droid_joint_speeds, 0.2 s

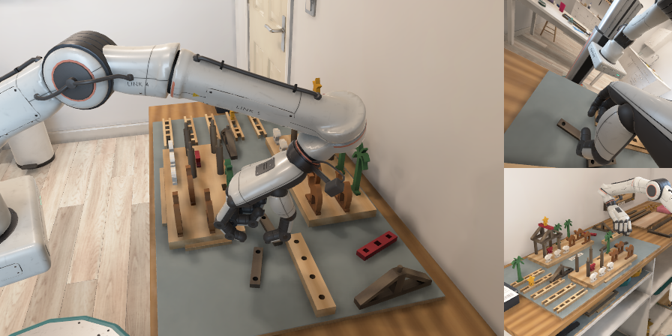R joints 30 57 51 -55 143 125, 556 -301 84, -2 2 -100, -86 52 3, 16, tips 24 40 154, 25 93 156, 9 61 106, -14 57 94, -30 55 85. Torso joints 501. Base. Camera 280 -807 630, 40 74 -54, 88 -48 -1

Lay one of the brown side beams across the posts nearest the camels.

[0.05, 0.23, -0.06, 0.27, -0.30, 0.36, 0.89, 0.000, 0.000, 0.000, 0.000, 0.000, 0.000, 0.000, 0.000, 0.000, 0.000, 0.000, 0.000, 0.000, 0.000, 0.000, 0.000, 0.000, 0.000, 0.00]
